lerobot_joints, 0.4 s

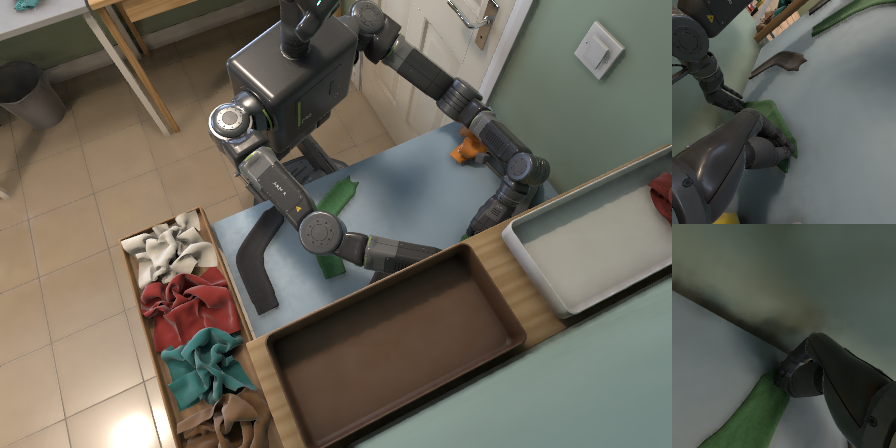R joints 90 9 -71 41 -140 75 -119, 747 -152 16, -1 1 -100, 88 -47 -1, 0, tips 15 38 125, 20 51 126, 8 50 127, -12 47 122, -28 49 109. L joints 73 16 -42 63 81 -85 -54, 607 61 15, 1 -7 -100, -7 99 -7, 0, tips 13 -47 124, 22 -49 125, 3 -46 125, -12 -47 121, -28 -49 109. Torso joints 191. Base. Camera 651 -465 1043, -29 27 -92, 72 69 -3
{"right_j1.pos": 89.6, "right_j2.pos": 8.7, "right_j3.pos": -71.2, "right_j4.pos": 41.0, "right_j5.pos": -140.2, "right_j6.pos": 75.3, "right_j7.pos": -119.1, "right_grip.pos": 0, "right_thumb_x.pos": 15.2, "right_thumb_y.pos": 38.0, "right_thumb_z.pos": 125.4, "right_index_x.pos": 19.5, "right_index_y.pos": 51.4, "right_index_z.pos": 125.8, "right_middle_x.pos": 8.2, "right_middle_y.pos": 49.5, "right_middle_z.pos": 126.8, "right_ring_x.pos": -12.3, "right_ring_y.pos": 47.2, "right_ring_z.pos": 122.0, "right_little_x.pos": -27.8, "right_little_y.pos": 48.9, "right_little_z.pos": 109.5, "left_j1.pos": 72.9, "left_j2.pos": 16.4, "left_j3.pos": -42.4, "left_j4.pos": 62.5, "left_j5.pos": 81.4, "left_j6.pos": -84.7, "left_j7.pos": -53.7, "left_grip.pos": 0, "left_thumb_x.pos": 13.3, "left_thumb_y.pos": -46.6, "left_thumb_z.pos": 124.2, "left_index_x.pos": 22.5, "left_index_y.pos": -48.9, "left_index_z.pos": 125.2, "left_middle_x.pos": 2.6, "left_middle_y.pos": -45.9, "left_middle_z.pos": 124.8, "left_ring_x.pos": -12.5, "left_ring_y.pos": -47.1, "left_ring_z.pos": 121.2, "left_little_x.pos": -28.1, "left_little_y.pos": -48.7, "left_little_z.pos": 109.3, "t1.pos": 191.3, "forward.pos": 0.0, "left.pos": 0.0, "turn_left.pos": 0.0}

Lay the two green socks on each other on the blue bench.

{"right_j1.pos": 89.1, "right_j2.pos": 9.4, "right_j3.pos": -71.4, "right_j4.pos": 43.0, "right_j5.pos": -140.4, "right_j6.pos": 76.1, "right_j7.pos": -118.0, "right_grip.pos": 0, "right_thumb_x.pos": 19.0, "right_thumb_y.pos": 71.9, "right_thumb_z.pos": 109.6, "right_index_x.pos": 19.6, "right_index_y.pos": 33.8, "right_index_z.pos": 117.8, "right_middle_x.pos": 5.4, "right_middle_y.pos": 38.2, "right_middle_z.pos": 120.8, "right_ring_x.pos": -12.3, "right_ring_y.pos": 47.1, "right_ring_z.pos": 122.0, "right_little_x.pos": -27.7, "right_little_y.pos": 48.9, "right_little_z.pos": 109.5, "left_j1.pos": 73.1, "left_j2.pos": 16.0, "left_j3.pos": -42.5, "left_j4.pos": 62.2, "left_j5.pos": 81.2, "left_j6.pos": -84.6, "left_j7.pos": -53.5, "left_grip.pos": 1, "left_thumb_x.pos": 19.2, "left_thumb_y.pos": -75.7, "left_thumb_z.pos": 109.1, "left_index_x.pos": 18.4, "left_index_y.pos": -30.9, "left_index_z.pos": 116.2, "left_middle_x.pos": 4.7, "left_middle_y.pos": -38.1, "left_middle_z.pos": 119.9, "left_ring_x.pos": -12.4, "left_ring_y.pos": -46.9, "left_ring_z.pos": 121.1, "left_little_x.pos": -28.0, "left_little_y.pos": -48.7, "left_little_z.pos": 109.3, "t1.pos": 191.0, "forward.pos": 0.0, "left.pos": 0.0, "turn_left.pos": 0.0}
